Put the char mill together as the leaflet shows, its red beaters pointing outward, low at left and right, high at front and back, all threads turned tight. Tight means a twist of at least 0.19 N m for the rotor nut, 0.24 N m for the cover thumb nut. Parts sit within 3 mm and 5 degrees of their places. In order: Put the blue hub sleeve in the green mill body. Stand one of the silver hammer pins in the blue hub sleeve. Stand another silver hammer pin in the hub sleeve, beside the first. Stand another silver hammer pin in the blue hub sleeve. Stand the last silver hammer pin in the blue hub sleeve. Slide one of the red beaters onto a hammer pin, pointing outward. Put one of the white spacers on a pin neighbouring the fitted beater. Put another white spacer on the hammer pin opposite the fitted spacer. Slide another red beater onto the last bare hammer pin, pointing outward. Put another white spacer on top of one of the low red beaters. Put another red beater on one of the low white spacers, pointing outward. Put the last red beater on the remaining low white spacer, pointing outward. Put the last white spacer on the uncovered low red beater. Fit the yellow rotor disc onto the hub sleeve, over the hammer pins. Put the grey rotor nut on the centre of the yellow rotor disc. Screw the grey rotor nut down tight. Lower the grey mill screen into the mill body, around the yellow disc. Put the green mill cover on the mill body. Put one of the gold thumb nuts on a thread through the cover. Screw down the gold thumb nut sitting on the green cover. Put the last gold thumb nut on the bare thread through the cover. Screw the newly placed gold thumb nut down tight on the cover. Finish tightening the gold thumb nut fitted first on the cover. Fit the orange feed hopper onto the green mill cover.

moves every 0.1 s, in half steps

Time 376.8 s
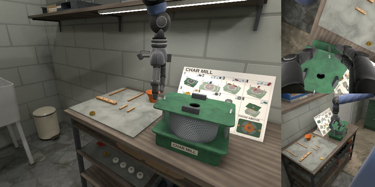C520 R516554406501600500524500597056t500454677i515533678m485532678e496435304

R446516522502490501500t500512500
R449516522500490500500t500503499i500497499m500497499
R448518523500488500500t500511497i500490498m500491498
R448520523500488500500t500503500i500498500m500499500
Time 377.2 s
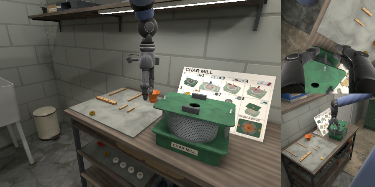C520 R506559411501600500516500599042t500464676i515529677m485528677e496436309

R448520523500490500500t500512497i500493498m500493498
R448518523502490501500t500500501i500505501m500505501e501510530
R448520523502490501500e500508527
R449520522500490500500
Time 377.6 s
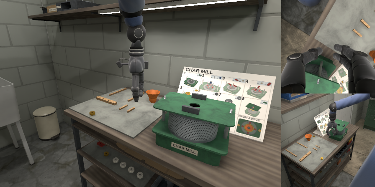C520 R495564416501600500508500600036t500470676i515528678m485528677e496437315

R449520522500488500500
R448520523500488500500
R448522523500490500500
R448520523500490500500
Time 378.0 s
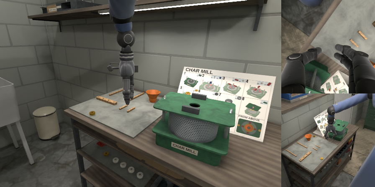C520 R484569421501600500499500600040t500468676i515530678m485531678e496440322

R449520522501488503500e498514535
R449520522501488503500e497508532
R449520522500490500500
R446520522500490500500
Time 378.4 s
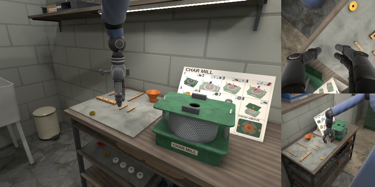C520 R473574426500600500491500600040t500468676i515530678m485531678e495441330

R448520523500490500500
R449522522500490500500
R448520523502488501500
R448520523502488501500e492512538
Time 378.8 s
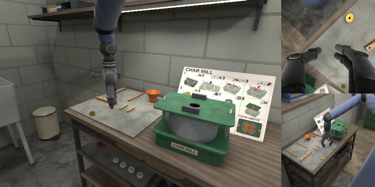C520 R463579430500600500483500598040t500468676i515530678m485531678e494445339

R448520523500490500500e492514543
R448520523501490498500e493520541
R449522522500488500500e491518540
R449522522500488500500e490520542
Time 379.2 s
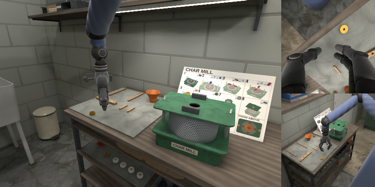C520 R452584435500600500474500597040t500468676i515530678m485531678e491447349

R449520522500490500500e488516541
R448520523500490500500
R452520521502490501500
R457518519502492501500
